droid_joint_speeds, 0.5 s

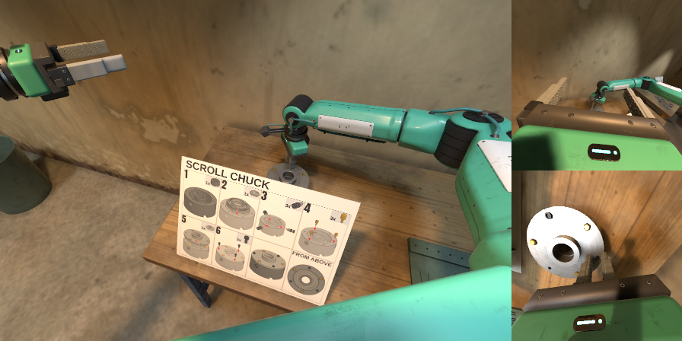R joints 74 39 -91 85 -100 78 -46, 643 -235 83, -2 1 -100, 100 5 -1, 18. L joints 52 54 -30 119 -77 39 -9, 577 150 508, 43 -90 -7, -89 -44 14, 110. Torso joints 723. Base. Camera 132 -15 689, 63 -12 -77, -19 -98 0

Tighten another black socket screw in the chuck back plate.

[-0.03, 0.00, 0.05, 0.00, -0.03, 0.03, 0.85, 1.00, 0.00, 0.00, 0.00, 0.00, 0.00, 0.00, 0.00, 0.00, 0.000, 0.000, 0.000, 0.000]
